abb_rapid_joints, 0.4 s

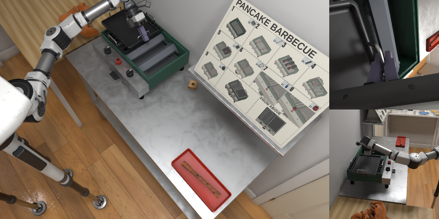R joints -33 89 72 63 61 93 -20, 850 -105 186, -15 -62 -77, -20 -74 64, 6. Torso joints 582. Base. Camera 158 -706 1133, 39 27 -88, 58 -82 0
MoveAbsJ [-33.0,88.9,71.9,62.7,61.1,92.9,-20.1], vmax, fine, tool0;
g_MoveTo 5.7;
Set_torso [582.2];
Set_base [0.0,0.0,0.0];

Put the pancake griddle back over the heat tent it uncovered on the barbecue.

MoveAbsJ [-31.2,94.2,72.9,61.0,62.6,96.0,-21.9], vmax, fine, tool0;
g_MoveTo 0.1;
